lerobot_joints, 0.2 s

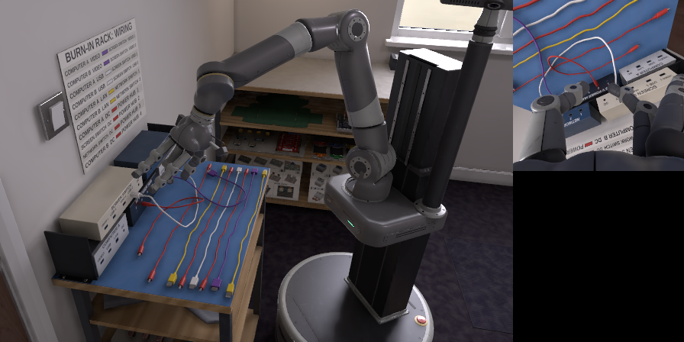R joints 65 17 69 103 -45 61 -33, 630 -85 161, 36 -11 -93, 81 52 25, 32, tips 0 -29 176, 30 123 159, 0 27 178, -30 125 157. Torso joints 535. Base. Camera 811 856 756, -34 -78 -52, -92 38 3
{"j1.pos": 64.8, "j2.pos": 17.0, "j3.pos": 68.7, "j4.pos": 102.9, "j5.pos": -45.0, "j6.pos": 60.8, "j7.pos": -32.7, "grip.pos": 21, "thumb_x.pos": 0.0, "thumb_y.pos": -28.8, "thumb_z.pos": 176.3, "index_x.pos": 30.3, "index_y.pos": 122.7, "index_z.pos": 158.9, "middle_x.pos": 0.0, "middle_y.pos": 26.8, "middle_z.pos": 178.0, "ring_x.pos": -30.3, "ring_y.pos": 124.9, "ring_z.pos": 156.8, "t1.pos": 534.5, "forward.pos": 0.0, "left.pos": 0.0, "turn_left.pos": 0.0}

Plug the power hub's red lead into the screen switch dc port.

{"j1.pos": 58.8, "j2.pos": 16.7, "j3.pos": 66.9, "j4.pos": 101.8, "j5.pos": -52.7, "j6.pos": 69.1, "j7.pos": -41.9, "grip.pos": 22, "thumb_x.pos": 0.0, "thumb_y.pos": -29.3, "thumb_z.pos": 175.8, "index_x.pos": 30.3, "index_y.pos": 125.3, "index_z.pos": 156.4, "middle_x.pos": 0.0, "middle_y.pos": 27.5, "middle_z.pos": 177.6, "ring_x.pos": -30.3, "ring_y.pos": 125.4, "ring_z.pos": 156.4, "t1.pos": 534.5, "forward.pos": 0.0, "left.pos": 0.0, "turn_left.pos": 0.0}
